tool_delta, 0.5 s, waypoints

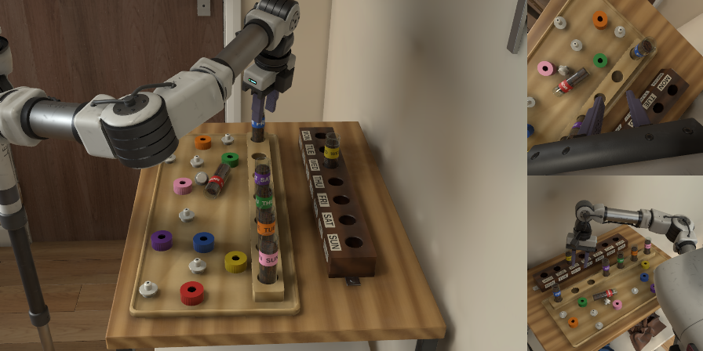R 11 536 1121, -9 96 25, 58 -15 80, 37. Base. Camera 696, 1 53 85, 100 -2 0

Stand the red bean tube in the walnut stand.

R516442506485514538507 B500500500
